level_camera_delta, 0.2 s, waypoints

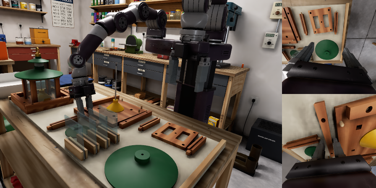R -214 333 716, 22 96 -20, 69 0 72, 30. L 141 128 531, 0 100 0, 59 0 -81, 94. Base. Camera 1175, 2 31 95, 100 -7 0

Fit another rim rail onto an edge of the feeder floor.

R502510498500500500500 L500500500 B500500500
